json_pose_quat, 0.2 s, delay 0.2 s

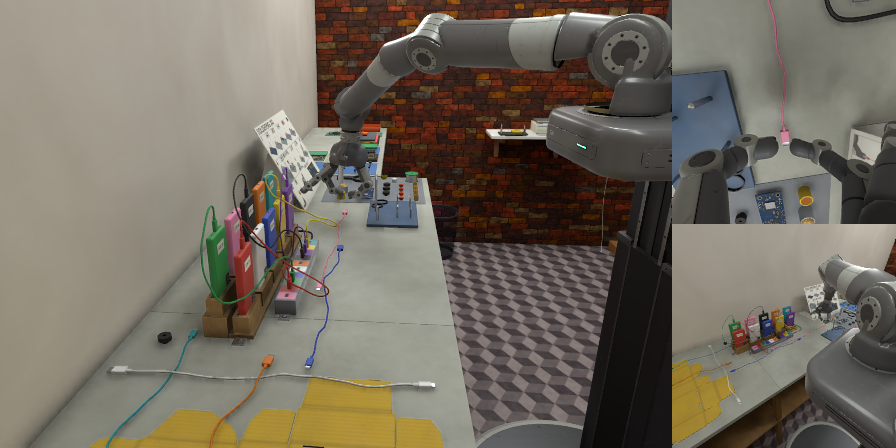R 544 -582 864, 8 -5 -100, 96 -27 9, 13, tips 0 -19 158, 30 125 157, 0 17 160, -30 125 157. Base. Camera 583 951 1338, 0 -94 -34, -100 1 -1
{"arm": {"position": [0.544, -0.582, 0.864], "rotation": [0.043, 0.798, 0.601, 0.018], "gripper": 0.013, "thumb": [0.000, -0.019, 0.158], "index": [0.030, 0.125, 0.157], "middle": [0.000, 0.017, 0.160], "ring": [-0.030, 0.125, 0.157]}, "base": [0.000, 0.000, 0.000]}

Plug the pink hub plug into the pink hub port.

{"arm": {"position": [0.549, -0.588, 0.852], "rotation": [0.046, 0.788, 0.614, -0.006], "thumb": [0.000, -0.019, 0.157], "middle": [0.000, 0.017, 0.159], "ring": [-0.030, 0.125, 0.156]}}
